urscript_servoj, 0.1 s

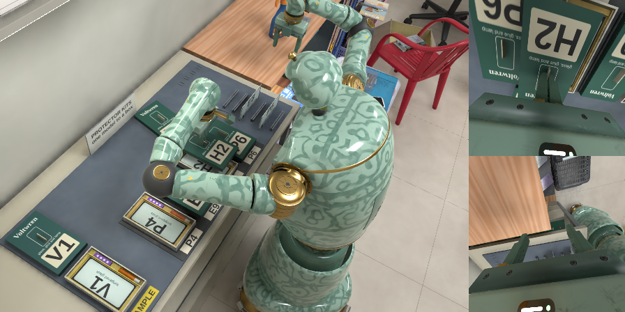R joints 151 81 -104 118 -128 144 -109, 421 -397 973, 0 0 -100, -100 -2 0, 75. L joints 114 34 -80 118 143 -124 -51, 463 114 895, 0 1 -100, -2 100 1, 1. Torso joints 146. Base. Camera 37 846 1898, 24 -58 -78, -86 -50 11
servoj([2.6327, 1.4088, -1.8092, 2.0543, -2.2352, 2.5196, -1.8969]) # right
rq_move(82) # right
servoj([1.9931, 0.5961, -1.3955, 2.0589, 2.4959, -2.1616, -0.8876]) # left
rq_move(252) # left
set_torso([0.146])
set_base([0.000, 0.000, 0.0000])

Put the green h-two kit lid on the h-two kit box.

servoj([2.6335, 1.4083, -1.8086, 2.0557, -2.2349, 2.5207, -1.8957]) # right
servoj([1.9995, 0.6241, -1.4038, 2.0920, 2.5094, -2.1638, -0.8807]) # left
rq_move(254) # left
set_base([0.000, 0.000, 0.0002])
